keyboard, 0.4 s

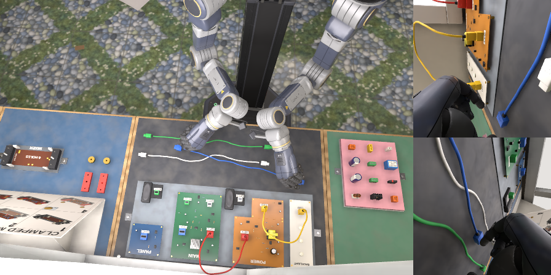R -89 1059 443, -66 66 36, -32 19 -93, 28, tips 15 17 124, 15 77 126, 7 44 74, -10 40 66, -22 39 59. L 290 1052 287, 71 67 -22, 29 0 96, 28, tips 15 -17 124, 15 -76 125, 6 -44 74, -10 -41 67, -21 -40 59. Base. Camera 1092, -1 92 38, 100 1 0

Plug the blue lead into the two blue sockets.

R> a10 r6 s26 k8 q4 j2 x1
